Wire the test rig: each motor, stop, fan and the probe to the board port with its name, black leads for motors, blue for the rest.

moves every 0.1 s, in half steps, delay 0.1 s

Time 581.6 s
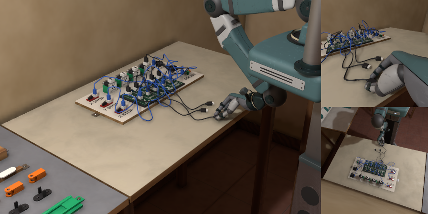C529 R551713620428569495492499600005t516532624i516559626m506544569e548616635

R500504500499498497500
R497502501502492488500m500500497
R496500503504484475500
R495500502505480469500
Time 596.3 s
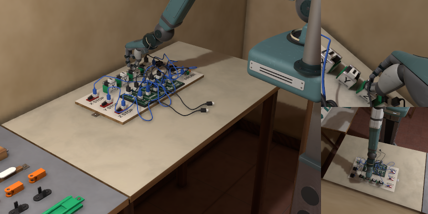C529 R470695689481597514426477563005t515531625i517558626m507545563e546581632

R507496508
R508496506
R502496501
R497494494t500513497i501487496
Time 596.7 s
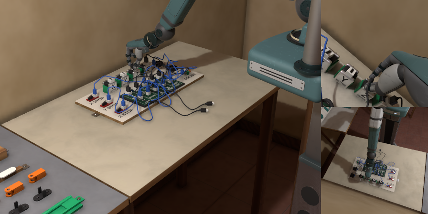C529 R471694690482597514426477564005t516531625i517558626m507545563e546581632

R496488495t500515496i502485495
R500482500t500512497i501489496
R504486509t500511497
R509494516500502500500
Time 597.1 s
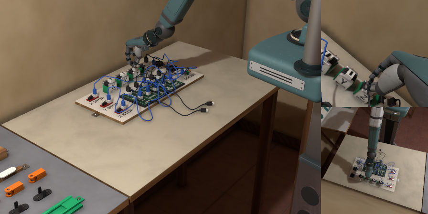C529 R471692690481597514426477563005t515532625i516558626m507545563e546579632

R509502514
hold
R500500500500500500500
R500498500
hold
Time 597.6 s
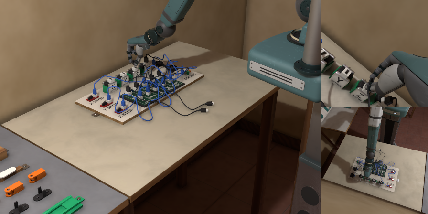C529 R472692692482597514427477564005t515532625i516558626m507545563e547579633

hold
R503502504
R504506505
R502508501
R496508495
